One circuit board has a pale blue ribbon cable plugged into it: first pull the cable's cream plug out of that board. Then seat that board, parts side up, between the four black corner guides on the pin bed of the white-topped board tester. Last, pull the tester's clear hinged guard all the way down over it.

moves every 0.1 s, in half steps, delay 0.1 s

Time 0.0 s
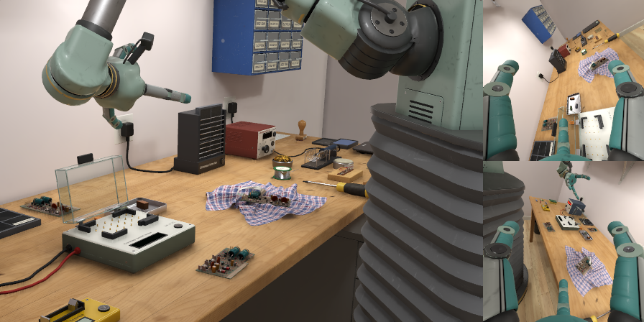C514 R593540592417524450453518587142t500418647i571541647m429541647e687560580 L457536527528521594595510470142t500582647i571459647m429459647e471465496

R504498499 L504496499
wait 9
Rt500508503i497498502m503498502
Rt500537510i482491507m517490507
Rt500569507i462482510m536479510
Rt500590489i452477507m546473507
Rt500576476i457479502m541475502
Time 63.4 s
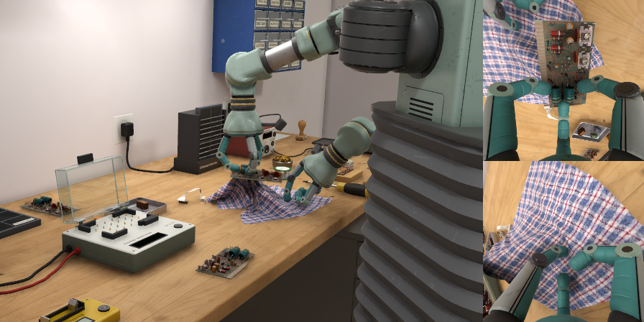C514 R535611617437574524569567474009t500500646i516509609m484510608e639562581 L505591600505600492536490407034t500531633i524486631m486492632e560503576

Rt500500501
R502514499
hold
hold
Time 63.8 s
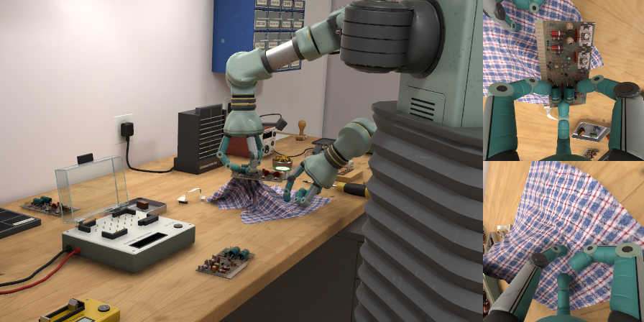C514 R535612617437574524569568474011t500498648i516509609m484510608e639563581 L506591600505600492536490407034t500531633i524486631m486492632e560503576

Rt500503499
R503514497
L499496498
Rt500504498 L497492499
L495486498
Rt500505498 L494484496
L494484496
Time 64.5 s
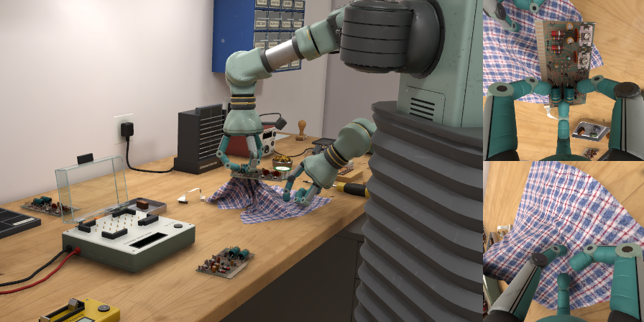C514 R535612617436573524569568474010t500498648i516509609m484510608e639563581 L505590600505600492536490407034t500531633i524486631m486492632e559502576

Rt500505498 L496484495
R503512497t500505497 L496484495
Rt500506497 L496484495
L497486497
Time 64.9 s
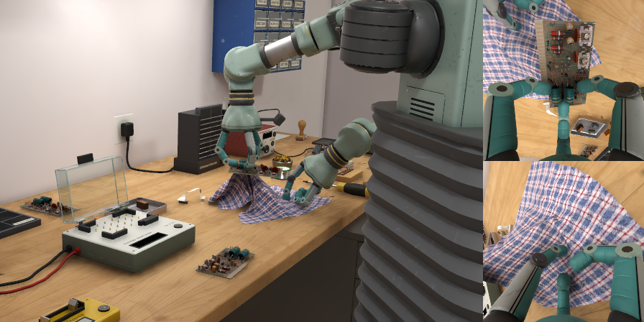C514 R535612617437573524569568474010t500498648i516509609m484510608e639563581 L504588599505600492536490407034t500531633i524486631m486492632e559500576

L495486498
Rt500506497 L494484496
Rt500507497 L494484496
L496484495
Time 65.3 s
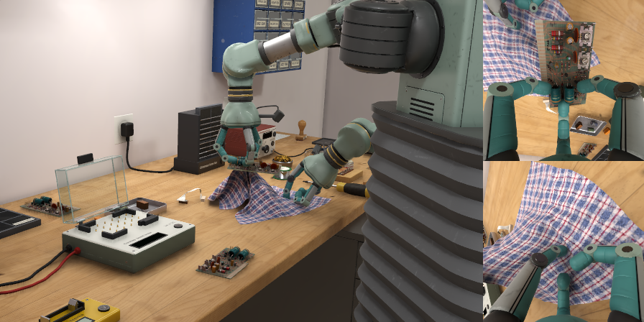C514 R535611617437573524569568474010t500499647i516509609m484510608e639563581 L503586599505600492536490407034t500531633i524486631m486492632e559499576

Rt500507496 L496484495
Rt500507496 L496482495
L494482496
L494486496
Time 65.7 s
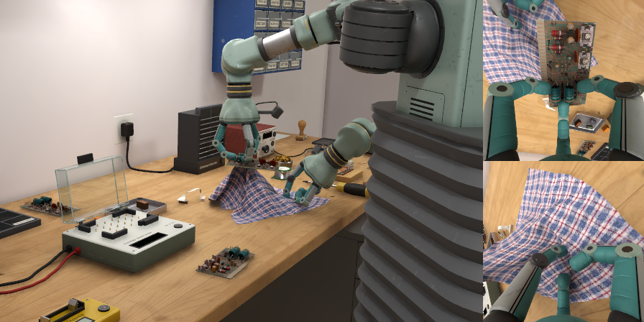C514 R535611617436573524569568474010t500499647i516509609m484510608e639563581 L503583598505600492536490407034t500531633i524486631m486492632e559497576

L496490495
Rt500508496
R506514498
hold
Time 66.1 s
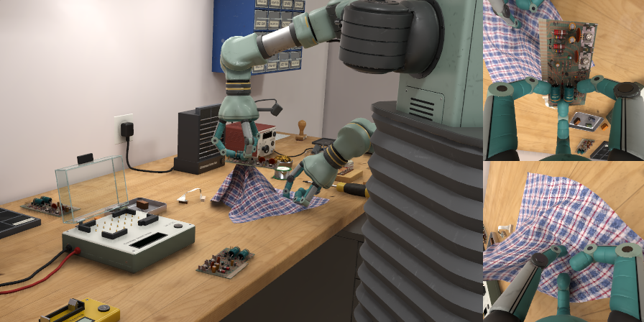C514 R535611617436573524569568474010t500499647i516509609m484510608e639563581 L502582598505600492536490407033t500531633i524486632m487492631e559497576

R506512498t500508495
hold
R506514498 L497494499
L497488497
L496484495i487508493m510507493
Rt500508496 L495482493
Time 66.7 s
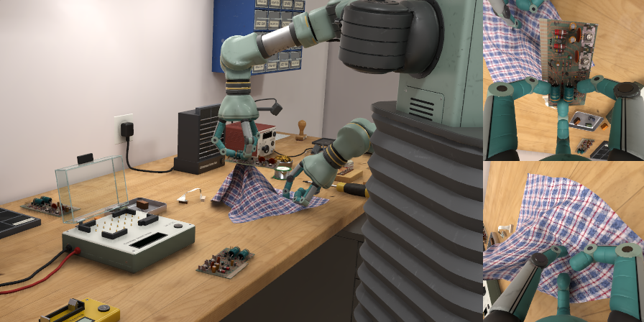C514 R535611617436573524569568474009t500500647i516509609m484510608e639563581 L502582598505600492536490407033t500531633i524486632m487491631e559496576

L495482493
L493480494
L494478496i486508492m508508493
L497482497
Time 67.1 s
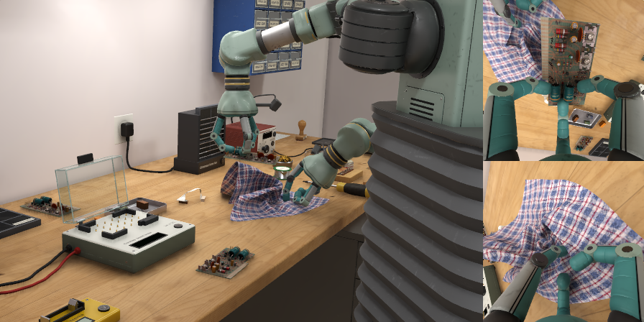C514 R535611617436573524569568475009t500500647i516509609m484510608e639563581 L501579597505600492536490407033t500531633i523486632m487492632e558494575

L497486497
L497486497i489508493
L499488496
Rt500509495
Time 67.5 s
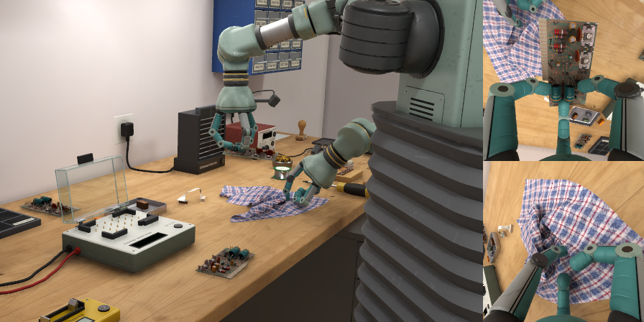C514 R535611617436573524569568474009t500500647i516509609m484510608e639563581 L500577597505600492536490407033t500532633i523486631m487493632e558493575

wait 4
L502498499
hold
hold
R507498497 L496500491502508499500t500488494i490509494
R507482497 L490502478503516501500e493490498
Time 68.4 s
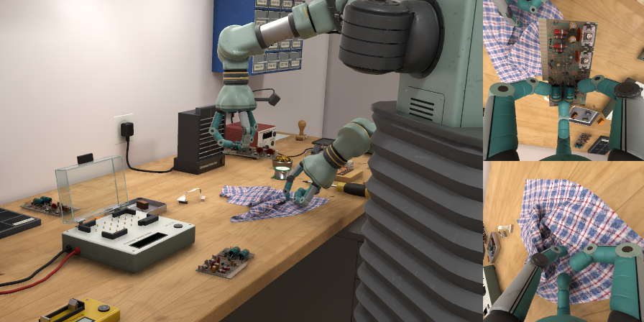C514 R535611617436573524569568474009t500500647i516509609m484510608e639563581 L501576597505600492536490407033t500532633i523486631m487493632e558493575

R506466500 L484502463506526504500
R506452498t500503498 L481502454508532505500
R516446496499502498500t500495503 L478502448512536508500
R528446496498504494500t500493504 L475504445514538510500
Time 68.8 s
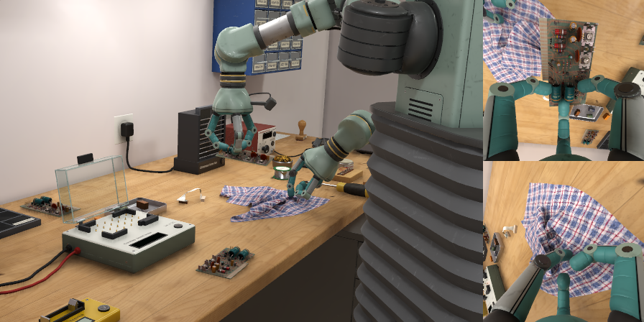C514 R536605617438574524570567473014t500507643i516509609m484510608e641560584 L497578590501600496518496402033t500532634i523486631m487493632e558489575

R547448495495508491500t500493504 L473506446516538513500
R560444495494512489500 L472504449516538515500
R572442492493514488500 L475506450515536516500e484482497
R576438493493514488500 L475506450515536516500
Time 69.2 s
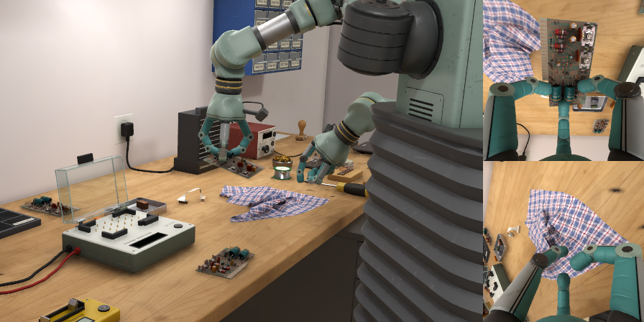C514 R544597617443578525571562468009t500500647i516509609m484510608e646556588 L492579582494600505497505400033t500532634i523486631m487493632e558487574

R578438492493514488500e550438537 L474508448513538518500
R578438492493516486500e551428539 L471510447513538518500
R576438493493516486500 L470510447510538520500i491510493
R574442493493514486500 L468508448507538519500
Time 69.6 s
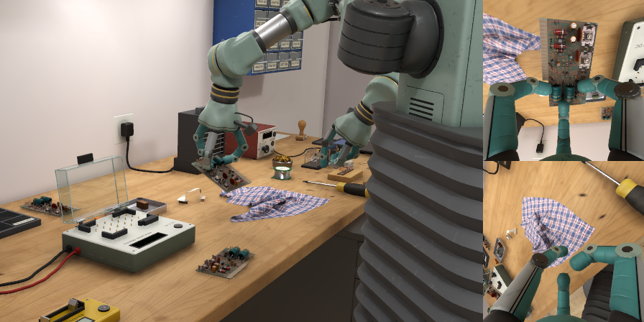C514 R558586616452583527572555459009t500500647i516509609m484510608e655546594 L487581573486598516474512404033t500532634i523486631m487493632e554484574

R566448494493512488500 L466510449501540519500
R558454495494510489500 L465510447498542518500
R545464496496508491500 L466512449493542515500t500489494i492508495m506505496
R535470496497506493500 L463512448490540512500t500490494i493507496m504504496e453524500
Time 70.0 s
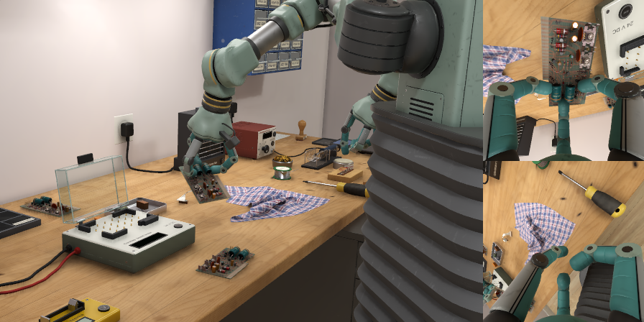C514 R570578615460588527573548451009t500500647i516509609m484510608e663536598 L480583565480596522450509414033t500532634i524487631m487493631e547487574

R524480495 L462512450485540510500t500489494i492508495m506505496e452522499
R516486496499504498500 L462514450481538507500t500490494i493507496m504504497e454520498
L463514454479538506500t500489494i492508495m506505496e458522496
L462514456478538504500t500488493i491509494m507506495
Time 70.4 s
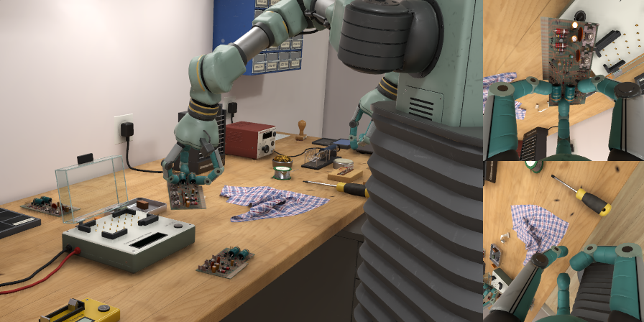C514 R574574615463589527572546448009t500500647i516509609m484510608e666532599 L473586555479596517429497430033t500532634i524487631m487493631e536492574

L463512458477538502500t500487493i490509494m508506494
L463512458477536500500
L461514459477536500500
L459516460476536498500
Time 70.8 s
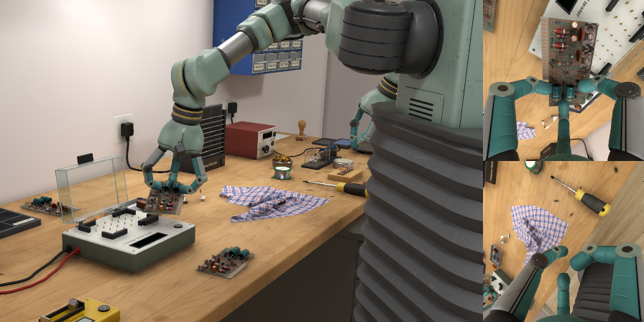C514 R574574615463589527572546448009t500500647i516509609m484510608e666532599 L467589548481598508416489447033t500532634i524487631m487493631e531495573

L458518462478538498500
L457518465480538499500
L456518467483538500500
L456518474485538501500m507507495e458524486
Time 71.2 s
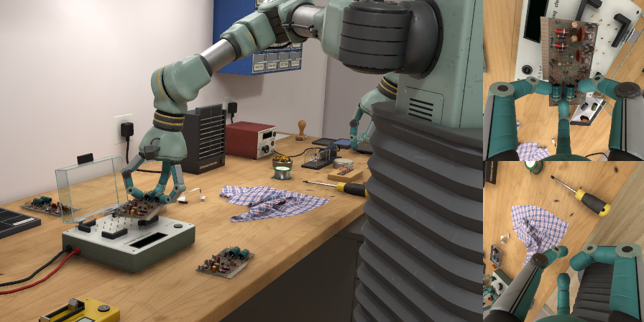C514 R574574615463589527572546448009t500500647i516509609m484510608e666532599 L459593542483599499406484470033t500532634i524487631m487493631e523499572

L461518481489534500500
L466518489492530501500
L474512493494522502500
L482508496496516501500
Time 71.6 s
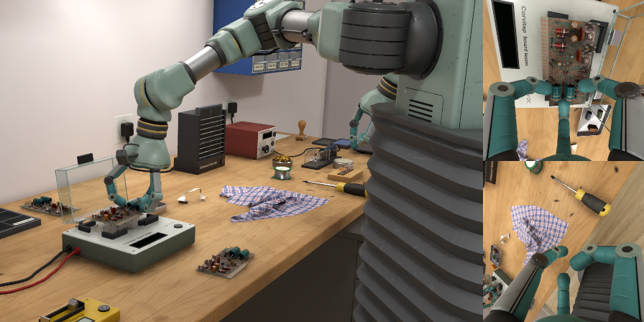C514 R574574615463589527572546448009t500500647i516509609m484510608e666532599 L451597539483598496402483493033t500532634i523487631m487493632e515504569

L490502497
L497498499498504501500
hold
hold
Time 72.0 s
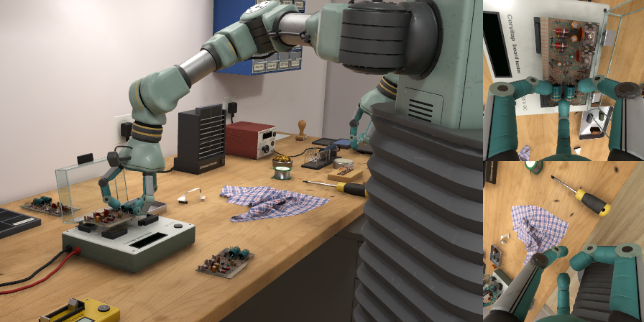C514 R574574615463589527572546448009t500500647i516509609m484510608e666532599 L449598538483598495402482497033t500532634i523487631m487493632e514505568

hold
hold
L503496497
R504496499
L504494499
Lt500487492i491509494m506507495
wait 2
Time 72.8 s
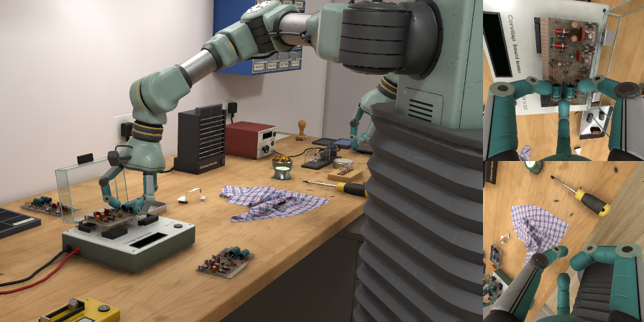C514 R574574615463589527572546448009t500500647i516509609m484510608e666532599 L449597538482598495402482497033t500532634i524487631m487494632e514505568

L505502502501498502500
L506508504
L506508504
L504502500500498500500
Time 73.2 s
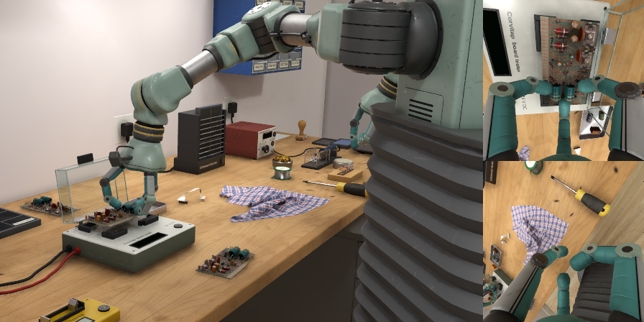C514 R574574615463589527572546448009t500500647i516509609m484510608e666532599 L450598539482598496402482496033t500532634i524487631m487494632e515506569

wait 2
Lm506505496
hold
L502500499
L501502497
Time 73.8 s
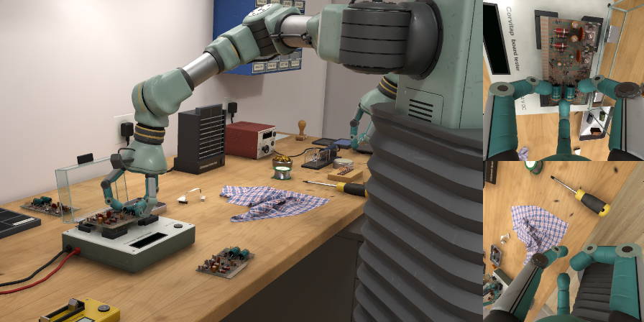C514 R574574615463589527572546448009t500500647i516509609m484510608e666532599 L450599539482598495402482495033t500532634i524487631m487494632e515506569

L501506497
L501506497
L502506499
L502506499
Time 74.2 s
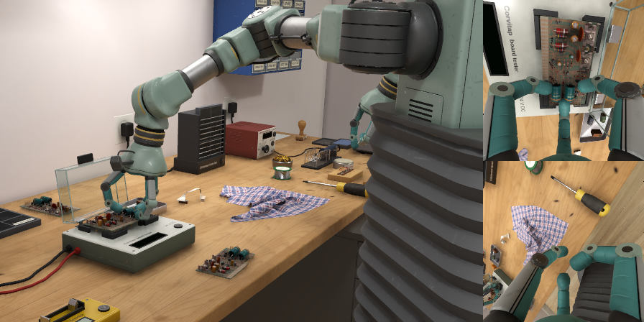C514 R574574615463589527572546448009t500500647i516509609m484510608e666532599 L450600539482598495402482495033t500532634i524487631m487494632e515508569

L502506499
L502496499
hold
hold
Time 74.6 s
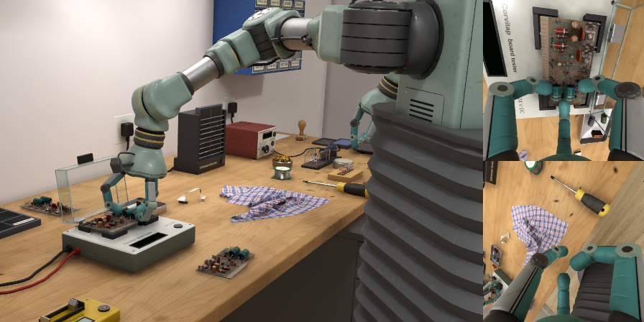C514 R575574615463589527572546448009t500500647i516509609m484510608e666532599 L450601539482598495402482495033t500532634i524487631m487494631e515508569

hold
L503496497
hold
Lt500489494i493507496m505504497
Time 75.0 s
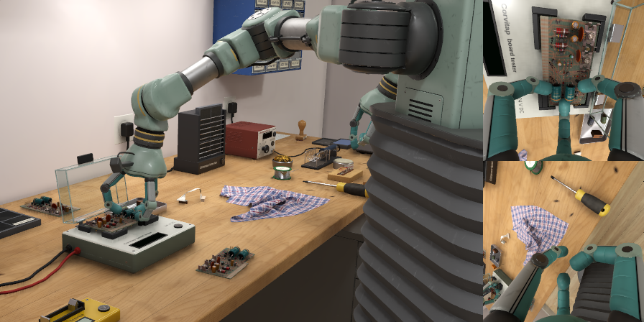C514 R574574615463589527572546448009t500500647i516509609m484510608e666532599 L450601539482598495402482495033t500532634i524487631m487494632e515508569

Lt500496498i497503499m502501499
L502496499500498500500t500501501i501500500m499500500
Lt500502502i502499500m498499500
Lt500502503i503498501m497498500
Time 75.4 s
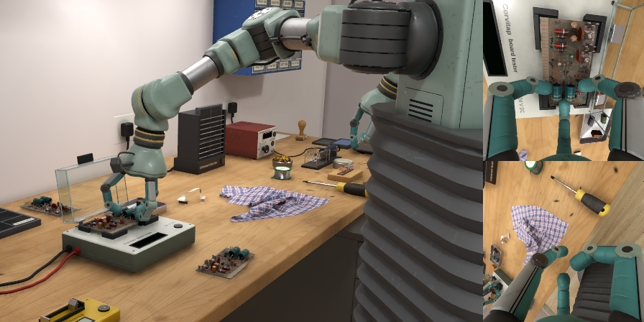C514 R574574615463589527572546448009t500500647i516509609m484510608e666532599 L450601539482598495402482495035t500533635i525487631m486494632e515508569

Lm497498500
Lt500499499
Li502499501
Lt500499499
Lt500499499i502499501
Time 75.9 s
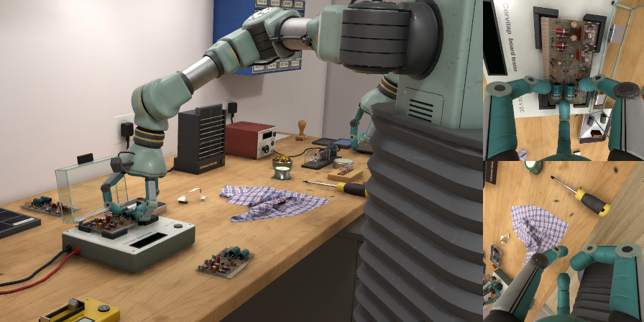C514 R574574615463589527572546448009t500500647i516509609m484510608e666532599 L450601539482598495402482495038t500533635i526486631m483492632e515508569

Lt500499499
Lt500498497i502498502
hold
Li502498502
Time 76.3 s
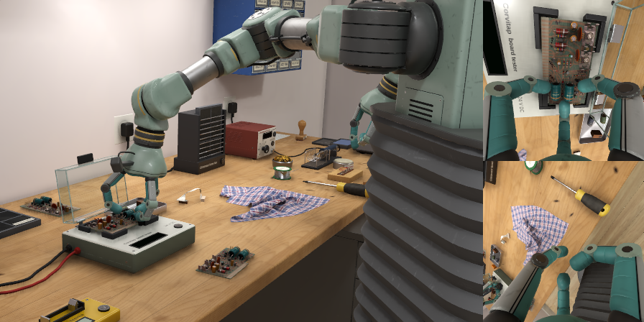C514 R575574615463589527572546448009t500500647i516509609m484510608e666532599 L450601539482598495402482495037t500531632i526486632m483492632e515508569

hold
Li503498502
hold
hold
hold
hold
hold
hold
hold
Li503497502
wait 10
Li503498502
hold
hold
hold
hold
hold
hold
hold
Li503497503
hold
hold
hold
hold
hold
hold
hold
Li503498502
hold
hold
L503484497
L503466497
L508450493502498499500i502499500
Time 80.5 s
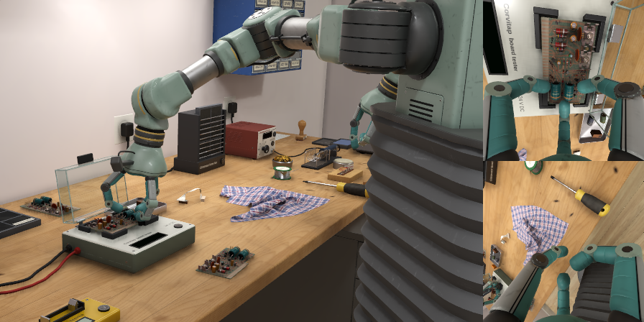C514 R574574615463589527572546448009t500500647i516509609m484510608e666532599 L450599539482598495402482495039t500531632i529484634m483492632e516506569

L515442490504496499500t500497501i497501499m500498501
L527432481505488496500t500489501i489506499
L530416478504482494500t500490500i489506499
L515400482505478492500t500495499i495503499e500414487
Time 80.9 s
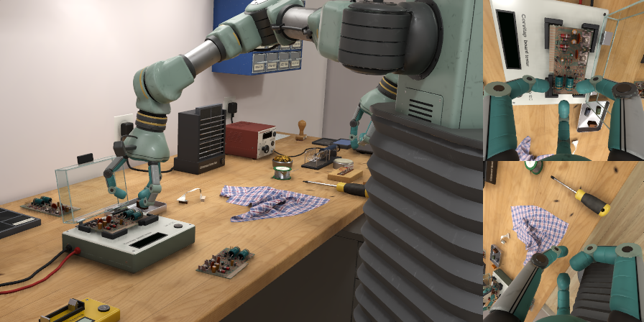C514 R574574615463589527572546448009t500500647i516509609m484510608e666532599 L453589537484599496402484490031t500525633i524487633m483490633e517496569

L491392493505476492500t500497499i496502499e487410477
L457396505507474491500t500499498i494503497m505503497e469426469
L433410515505474490500t500499500i497501500m499500500e453458466
L410430521505474490500t500497499i495503497m505503497
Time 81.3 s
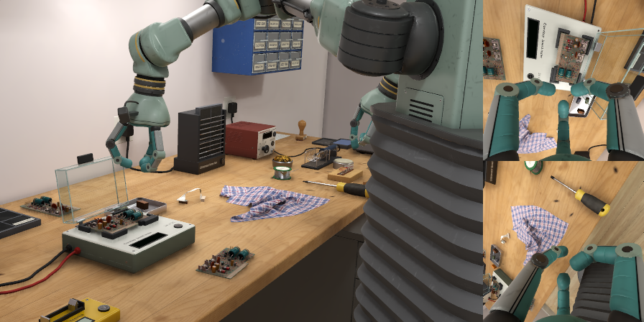C514 R575574615463589527572546448009t500500647i516509609m484510608e666532599 L450571537489599498404489475022t500520631i517490631m485491631e512482564

L398452525505474490500t500500501i501499501m498498501
L395478527505474490500
L403498526505476490500t500501501m497498502
L424514520504480492500
